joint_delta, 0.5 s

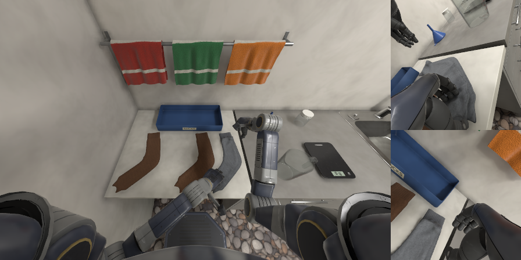R joints 9 21 1 99 8 -83 -12, 528 -240 422, 0 0 -100, 100 8 0, 41, tips 15 19 124, 21 75 126, 4 75 126, -13 75 122, -28 78 109. L joints -14 -8 -38 99 -13 -50 11, 298 -101 296, 7 -7 -99, -72 68 -10, 50, tips 15 -14 125, 21 -79 125, 4 -79 125, -13 -80 121, -28 -82 110. Torso joints 753. Base. Head 0 52. Camera 107 0 985, 62 0 -79, 0 -100 0

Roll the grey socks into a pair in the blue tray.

R500502500498500499500501t501501500i500500500m500500500r500500500l500500500 L499517494480501506512478t499498500i500510500m500509500r500510500l500506500 B500500500
